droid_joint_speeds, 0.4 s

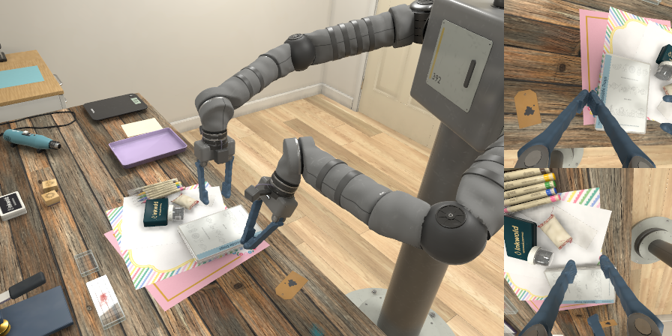R joints 75 13 -88 55 -124 89 -97, 663 -69 814, 4 11 -99, -92 -37 -8, 50. L joints 61 30 -81 98 69 -96 -62, 603 121 809, 43 5 -90, 33 -94 11, 0. Camera 733 801 1496, -16 -81 -56, -98 18 2

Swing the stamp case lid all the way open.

[-0.03, -0.18, -0.08, -0.29, 0.01, 0.03, -0.11, 0.60, -0.05, -0.05, -0.03, -0.09, -0.10, 0.08, -0.02, 1.00]
